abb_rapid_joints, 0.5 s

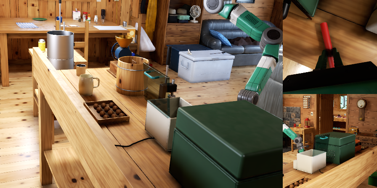R joints 4 71 129 79 112 32 -14, 338 -385 17, 2 -32 -95, -100 -6 0, 19. Torso joints 404. Base. Camera 709 -1831 751, -49 80 -34, 83 55 8
MoveAbsJ [4.1,70.7,128.6,79.3,112.4,31.8,-14.3], vmax, fine, tool0;
g_MoveTo 19.0;
Set_torso [404.0];
Set_base [0.0,0.0,0.0];

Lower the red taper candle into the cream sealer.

MoveAbsJ [0.9,75.8,126.1,90.6,116.8,37.7,-24.0], vmax, fine, tool0;
g_MoveTo 0.8;
Set_base [-0.1,-0.1,0.0];
